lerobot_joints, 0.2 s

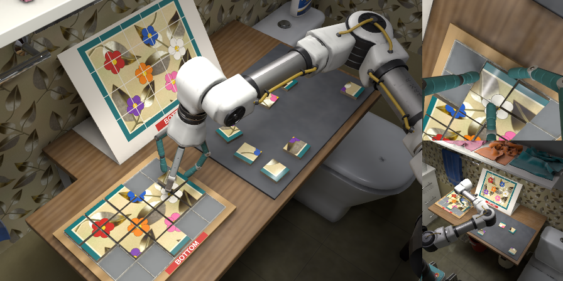R joints 111 43 -96 115 92 -77 -100, 620 -95 35, 18 15 -97, -98 15 -16, 52, tips 0 -28 199, 30 15 200, -31 15 200. Torso joints 245. Base. Camera 204 388 859, 36 -56 -74, -84 -55 1
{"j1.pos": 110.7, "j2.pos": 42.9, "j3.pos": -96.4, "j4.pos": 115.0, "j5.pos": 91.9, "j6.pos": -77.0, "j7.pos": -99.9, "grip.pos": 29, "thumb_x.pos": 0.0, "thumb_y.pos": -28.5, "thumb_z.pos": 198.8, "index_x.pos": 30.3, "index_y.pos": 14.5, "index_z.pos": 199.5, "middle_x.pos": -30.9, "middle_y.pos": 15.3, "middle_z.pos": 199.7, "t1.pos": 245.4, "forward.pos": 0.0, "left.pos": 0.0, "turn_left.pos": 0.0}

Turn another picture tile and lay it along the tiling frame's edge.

{"j1.pos": 110.7, "j2.pos": 42.9, "j3.pos": -96.3, "j4.pos": 115.0, "j5.pos": 92.1, "j6.pos": -77.0, "j7.pos": -100.0, "grip.pos": 30, "thumb_x.pos": 0.0, "thumb_y.pos": -34.4, "thumb_z.pos": 199.3, "index_x.pos": 29.8, "index_y.pos": 17.1, "index_z.pos": 199.0, "middle_x.pos": -29.9, "middle_y.pos": 17.3, "middle_z.pos": 199.2, "t1.pos": 245.4, "forward.pos": 0.0, "left.pos": 0.0, "turn_left.pos": 0.0}
